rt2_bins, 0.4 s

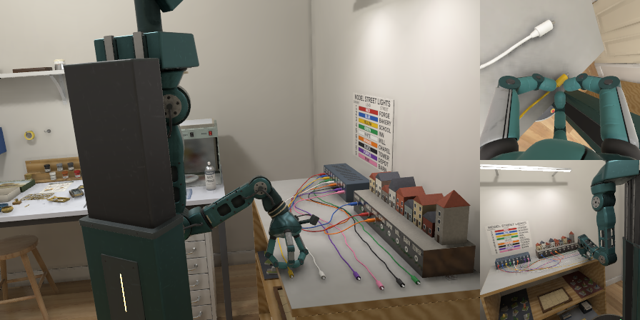R 149 -296 17, -50 -31 -81, -80 52 30, 14, tips 0 -16 136, 13 8 136, -13 8 136. Base. Camera -766 -664 572, 85 47 -24, 47 -88 -7

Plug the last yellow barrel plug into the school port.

0 128 128 118 128 128 128 231 128 128 128 128 128 128 128 128 128 128 128 128
